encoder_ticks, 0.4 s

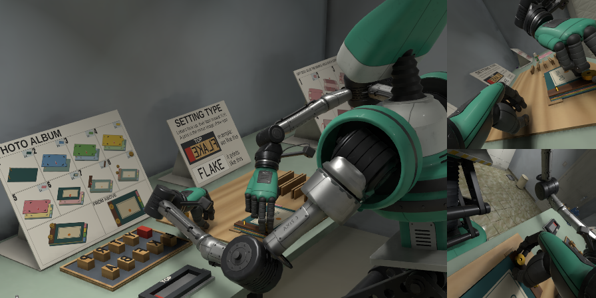R joints 103 33 -107 107 117 -48 -54, 383 31 819, 0 1 -100, -39 92 1, 31, tips 15 24 124, 23 70 125, 6 70 125, -10 40 66, -21 40 59. L joints 43 31 -29 82 101 -68 -60, 540 70 806, -4 -51 -86, -25 84 -49, 12, tips 15 -33 124, 21 -61 126, 4 -61 125, -12 -61 122, -28 -64 109. Torso joints 190. Base. Camera -424 1378 1522, 55 -78 -31, -82 -57 0
3216,2425,835,3267,3385,1502,1428,31,15,24,124,23,70,125,6,70,125,-10,40,66,-21,40,59,2534,2395,1715,2980,3195,1271,1363,12,15,-33,124,21,-61,126,4,-61,125,-12,-61,122,-28,-64,109,190,0,0,2048

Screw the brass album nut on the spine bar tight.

3159,2215,903,2998,3479,1080,878,31,15,24,124,23,70,125,6,69,125,-10,40,66,-21,40,59,2531,2392,1713,2970,3193,1271,1354,31,11,-15,127,21,-61,126,4,-61,126,-12,-61,122,-28,-64,109,189,0,0,2048
